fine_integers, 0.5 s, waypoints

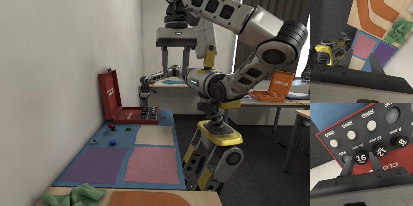R 324 -428 62, 0 0 -100, 37 93 0, 45. L 314 337 412, 0 0 -100, 100 -2 0, 50. Base. Camera 461 841 466, -16 -95 -28, -99 17 0
32372,-42791,6241,5951,30806,5,4495,31437,33667,41177,22480,21941,-22,4958,0,0,0

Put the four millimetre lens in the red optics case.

33891,-39022,10941,5474,30877,22,4495,31435,33655,41155,22480,21940,-21,4958,-18,2,-1
